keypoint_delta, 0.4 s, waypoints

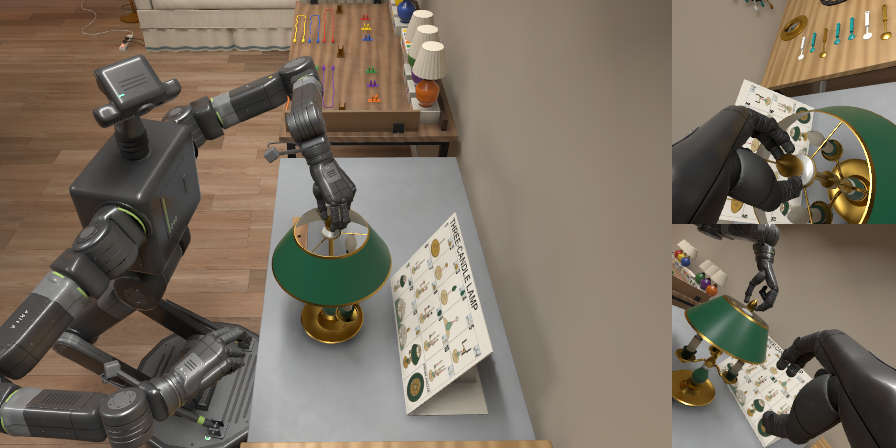R -193 857 554, 43 76 48, 51 -65 57, 49, tips 15 15 124, 24 79 125, 6 78 125, -10 40 66, -22 39 60. L -15 823 885, 0 100 1, -59 0 81, 26, tips 16 -26 124, 24 -67 125, 6 -67 125, -10 -41 58, -22 -41 52. Base. Camera 1197, 0 69 73, 100 0 0

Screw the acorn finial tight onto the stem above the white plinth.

R500499501501502498502502498t500500500i500500500m500500500r500500499l500500500 L500500500486500467514500533t500499500i500500500m500500500r500500501l501500503 B500500500
